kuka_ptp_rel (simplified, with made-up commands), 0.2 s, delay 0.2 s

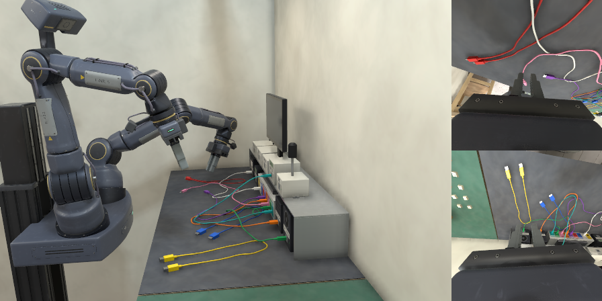R joints -104 17 -123 103 5 64 -34, 397 -308 273, 30 7 -95, -21 98 0, 20. L joints -10 66 -73 61 41 103 170, 487 349 74, -41 -28 -87, 56 -83 0, 14. Torso joints 454. Base. Camera 447 -1293 521, 7 97 -22, 100 -8 -4

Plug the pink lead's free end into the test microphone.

R: PTP_REL {A1 0.01, A2 -0.01, A3 0.02, A4 0.05, A5 -0.01, A6 -0.06, A7 0.01}
L: PTP_REL {A1 -3.95, A2 -1.12, A3 -0.34, A4 2.14, A5 -5.92, A6 -2.47, A7 -10.16}
